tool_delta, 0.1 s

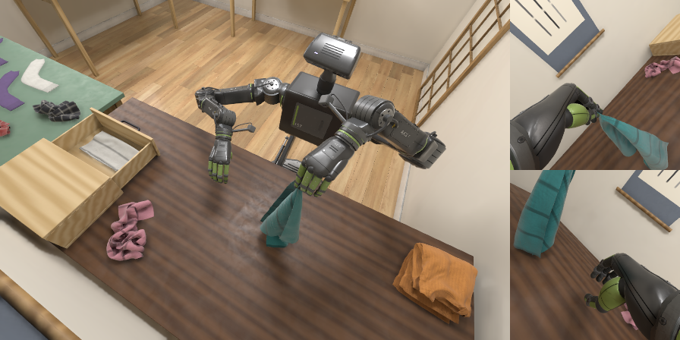R -78 736 464, -3 91 -42, -6 -42 -91, 34, tips 15 22 124, 21 71 125, 4 71 125, -13 72 122, -27 74 109. L 140 478 284, -23 95 -20, 73 31 61, 0, tips 13 -53 123, 22 -54 127, 3 -45 124, -13 -47 122, -28 -49 109. Base. Camera 886, 4 83 56, 100 -5 0

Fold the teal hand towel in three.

R500500499t500500500i500500500m500500500r500500500 L499501500t508464476i496529486m503510494r500500500l500499500 B500500500
